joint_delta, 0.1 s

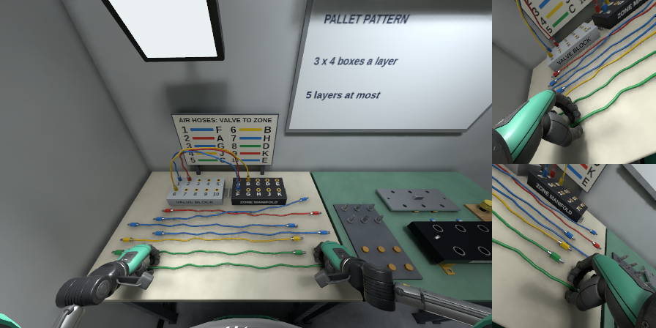R joints -1 78 -54 130 -3 -48 85, 284 -248 15, -1 3 -100, 100 1 -1, 16, tips 15 30 125, 24 61 125, 6 61 125, -10 40 66, -22 39 60. L joints -41 13 15 128 22 -53 -1, 275 306 14, -1 -3 -100, -100 -4 1, 15, tips 15 -31 124, 24 -62 125, 6 -62 125, -9 -40 66, -21 -39 59. Torso joints 399. Base. Head 0 40. Camera 89 0 617, 76 0 -65, 0 -100 0

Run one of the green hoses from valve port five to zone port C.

R500494498492499501498484t500506500i500496500m500495500r500500500l500500500 L503500498496499498500492t500495500i500504500m500504500r500501499l500500500 B500500500
